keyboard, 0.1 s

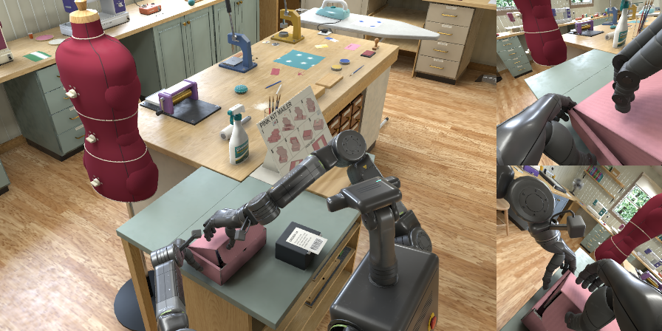R -110 939 932, -19 98 9, -89 -21 41, 51, tips 15 13 124, 21 78 125, 4 78 125, -13 79 122, -28 81 109. L -196 1032 946, 44 86 26, 50 0 -86, 75, tips 15 -2 124, 21 -94 125, 4 -91 125, -13 -91 122, -28 -93 108. Base. Camera 1920, -1 58 82, 100 2 0

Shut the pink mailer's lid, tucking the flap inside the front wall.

R> x16 L> x3 index 0 1 0
